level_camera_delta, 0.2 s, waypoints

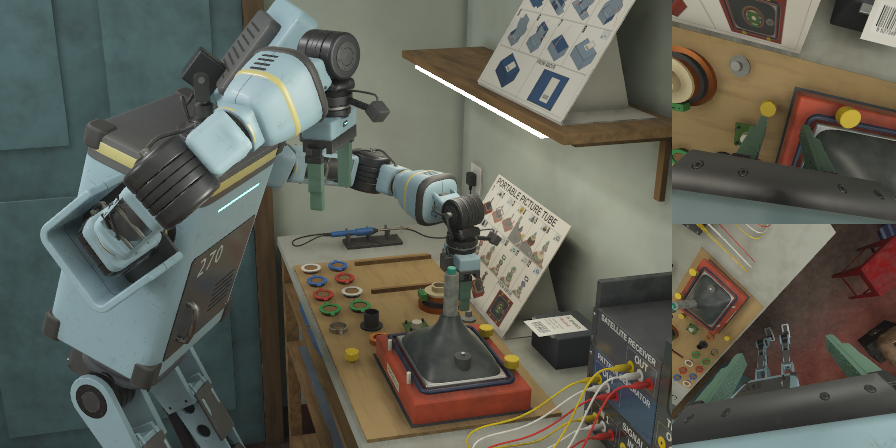R -14 400 1251, 0 100 0, -34 0 -94, 110. L 263 816 1729, 0 100 -1, 20 -1 -98, 45. Base. Camera 926, -1 34 94, 100 2 0

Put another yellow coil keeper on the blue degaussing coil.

R500500500500500500500 L492531523501499501500 B500500500
